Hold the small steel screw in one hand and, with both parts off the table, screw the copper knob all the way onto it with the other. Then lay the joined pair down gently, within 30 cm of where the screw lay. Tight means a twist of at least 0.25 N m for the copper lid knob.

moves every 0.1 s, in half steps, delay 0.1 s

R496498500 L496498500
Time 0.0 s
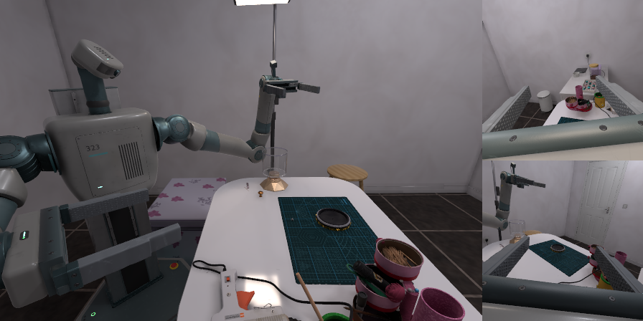C521 R467552330578507563563502422128e358609305 L554516456533507406406501467128e515593527

R498496500 L496494500
R498488500e502490500 L496488500e500490500
R498476500e502478500 L496476502e500478500
R496464502e502466502 L496464502e500466498
R496452502e502454500 L496452502e500456500
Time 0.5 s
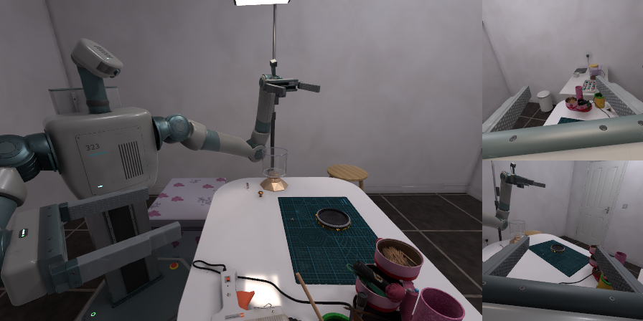C521 R467551330578507563563502422128e358607305 L554515455533507406406501467128e515592527

R496442502e502446498 L496440500e502444502
R498434500e504440496 L498434500e504436504
R496438500e504442498 L498436500e502440502
R496440500e504444498 L496438500e502442500
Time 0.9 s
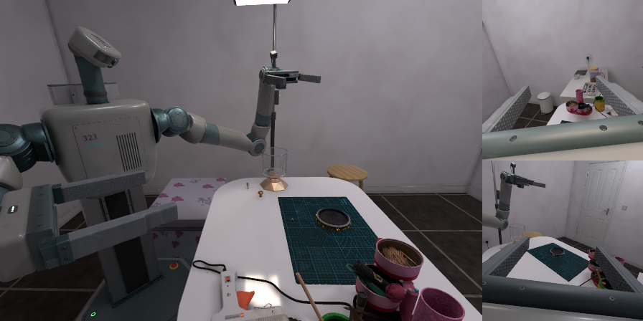C521 R467542330578507563563502422128e359599304 L554506456533507406406501467128e515583527

R496446500e502448500 L496444500e500448500
R498446500e502448500 L496444500e500448500
R498446500e502448500 L496444502e500448500
R498446500e502448500 L496446502e500448500
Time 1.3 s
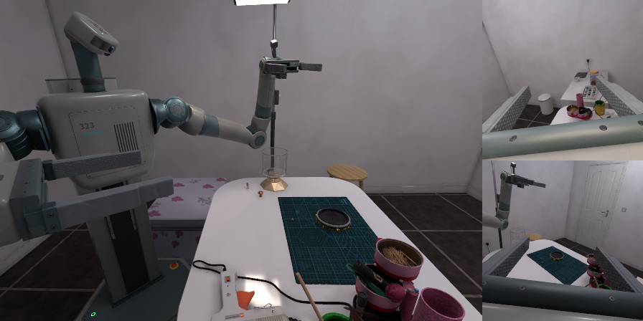C521 R467533330578507563563502422128e359590304 L554496456533507406406501467128e515573528

R496448502e502450502 L496448502e500450498
R496446502e502448500 L496446500e500450500
R496448502e502450500 L496446500e500450500
R496448500e502450500 L496448500e500450500
